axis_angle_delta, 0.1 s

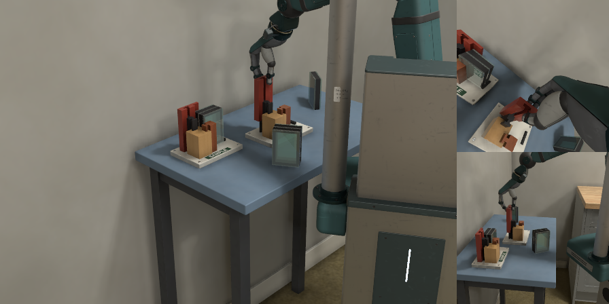R 319 410 166, -9 -11 -99, 56 81 -14, 13, tips 15 32 124, 23 59 126, 6 60 125. Base. Camera -1336 50 781, 86 24 -44, 26 -96 -2

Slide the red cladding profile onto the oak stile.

position: -0.1 0.0 -2.1; rotation: 0.61 0.74 0.29 0.2; gripper: 0.0; thumb: 0.3 2.3 -0.8; index: -0.2 -1.6 -0.6; middle: -0.1 -1.0 -0.5
base: 0.0 0.0 0.0
